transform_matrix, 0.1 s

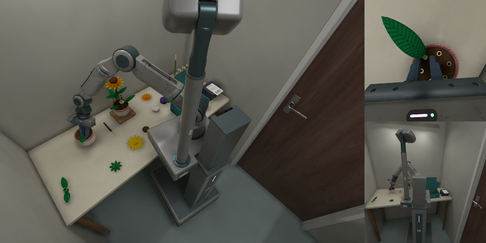R 373 519 90, -26 33 -91, 74 67 3, 18. Base. Camera -379 415 1019, 48 -38 -79, -54 -84 8
matrix: -0.624 0.738 -0.257 0.373 0.662 0.674 0.327 0.519 0.414 0.034 -0.910 0.090; gripper: 0.018
base: 0.000 0.000 0.000

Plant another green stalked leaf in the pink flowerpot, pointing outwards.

matrix: -0.625 0.737 -0.256 0.373 0.662 0.675 0.326 0.518 0.413 0.034 -0.910 0.093
